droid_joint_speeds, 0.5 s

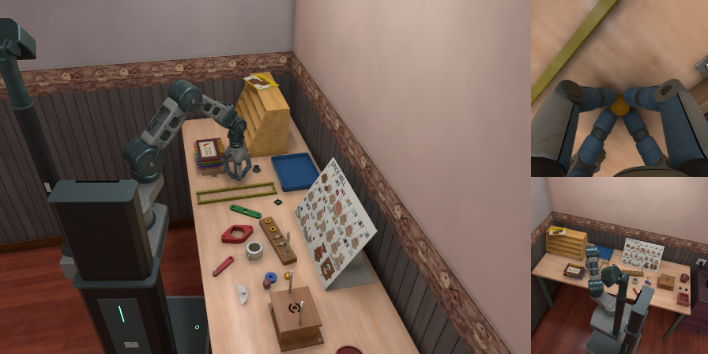R joints 10 42 40 100 1 40 -64, 475 -353 17, 0 -1 -100, 98 20 0, 19, tips 0 -19 157, 20 0 157, 0 20 157, -18 0 157. Torso joints 582. Base. Camera -1056 -432 1184, 79 -2 -61, -2 -100 1

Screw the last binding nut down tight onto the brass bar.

[0.00, 0.00, -0.12, 0.01, 0.00, 0.11, 0.00, 0.97, 0.000, 0.000, 0.000, 0.000, 0.000, 0.000, 0.000, 0.000, 0.000, 0.000, 0.000, 0.000, 0.001, 0.000, 0.000, 0.000]
